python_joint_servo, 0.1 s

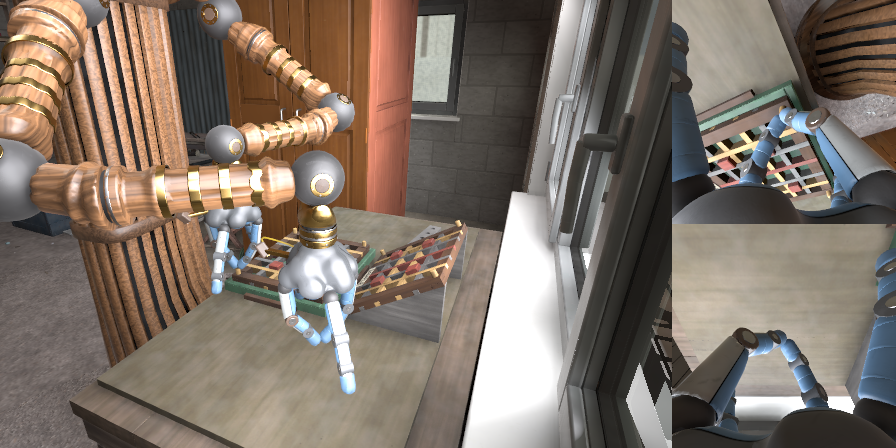R joints 67 54 -95 99 53 -91 -7, 627 -364 88, 0 0 -100, 77 64 0, 0, tips 0 -9 178, 131 0 169, 0 8 178, -131 0 169. L joints 5 56 -105 111 53 -90 124, 336 -168 85, -1 0 -100, -97 -25 1, 0, tips 0 6 178, 134 0 167, 0 -8 178, -135 0 166. Torso joints 459. Base. Camera 845 -893 531, -31 87 -38, 94 33 -1
right.servo_j([1.170, 0.941, -1.655, 1.719, 0.931, -1.593, -0.120])
right.gripper.move(0.000)
right.move_thumb(0.000, -0.009, 0.178)
right.move_index(0.131, 0.000, 0.169)
right.move_middle(0.000, 0.008, 0.178)
right.move_ring(-0.131, 0.000, 0.169)
left.servo_j([0.089, 0.970, -1.832, 1.930, 0.924, -1.566, 2.172])
left.gripper.move(0.000)
left.move_thumb(0.000, 0.006, 0.178)
left.move_index(0.134, 0.000, 0.167)
left.move_middle(0.000, -0.008, 0.178)
left.move_ring(-0.135, 0.000, 0.166)
torso.move(0.459)
base.move(0.000, 0.000, 0.000)

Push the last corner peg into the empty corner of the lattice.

right.move_thumb(0.000, -0.007, 0.177)
right.move_middle(0.000, 0.004, 0.176)
left.servo_j([0.090, 0.960, -1.842, 1.916, 0.911, -1.554, 2.165])
left.move_thumb(0.000, -0.012, 0.167)
left.move_index(0.126, 0.000, 0.172)
left.move_middle(0.000, 0.018, 0.161)
left.move_ring(-0.127, 0.000, 0.171)
